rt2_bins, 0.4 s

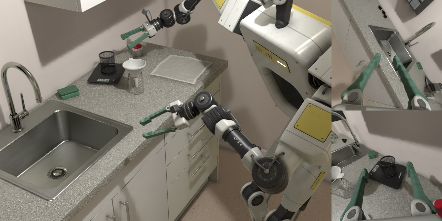R 408 -882 168, 93 -9 -36, -10 -100 0, 120. L 624 -84 178, 82 -40 -42, -16 -85 49, 39. Camera 1098 1245 1171, -32 -77 -55, -91 41 -4

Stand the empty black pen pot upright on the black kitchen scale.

1 128 128 128 128 128 128 8 128 128 128 128 128 128 175
